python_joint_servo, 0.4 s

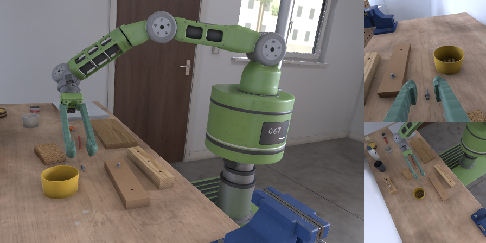R joints 111 79 49 52 84 47, 74 -699 937, 84 -1 -55, 0 -100 1, 36. Torso joints 94. Camera 925 -879 1296, -81 51 -28, 50 86 10
arm.servo_j([1.931, 1.385, 0.849, 0.913, 1.458, 0.824])
arm.gripper.move(0.036)
torso.move(0.094)

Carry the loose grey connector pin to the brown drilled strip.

arm.servo_j([1.938, 1.396, 0.846, 0.934, 1.460, 0.840])
